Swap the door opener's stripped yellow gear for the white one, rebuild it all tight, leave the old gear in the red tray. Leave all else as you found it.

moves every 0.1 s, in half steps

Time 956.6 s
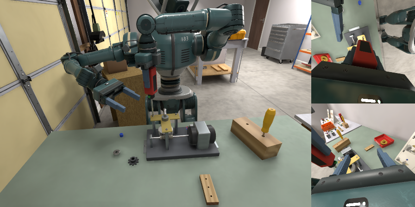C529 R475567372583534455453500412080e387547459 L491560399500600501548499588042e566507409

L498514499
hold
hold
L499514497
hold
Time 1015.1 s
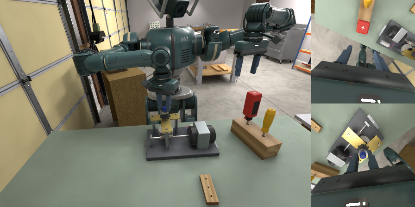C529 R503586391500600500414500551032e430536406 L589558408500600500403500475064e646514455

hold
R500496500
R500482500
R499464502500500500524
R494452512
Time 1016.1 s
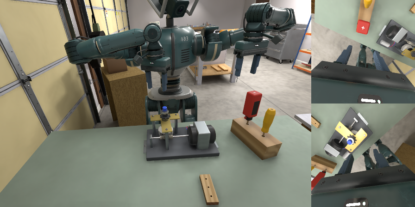C529 R497566405501600500414501551060e423526410 L589558408500600500403500475064e646514455

R477466549499500502500
R485478533
R492490516
hold
hold
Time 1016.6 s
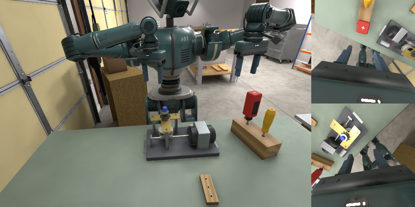C529 R494562411500600499414500552060e420523413 L589558408500600500403500475064e646514455

R500500500
hold
hold
hold
hold
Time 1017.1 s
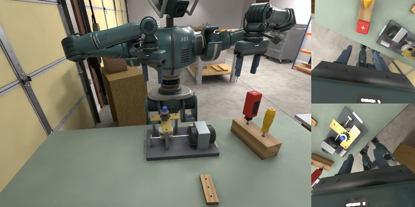C529 R494562411500600500414500552060e420523413 L589558408500600500403500475064e646514455

hold
hold
hold
hold
hold
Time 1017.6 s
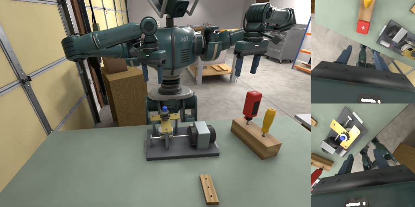C529 R494562411500600500414500552060e420523413 L589558408500600500403500475064e646514455

done
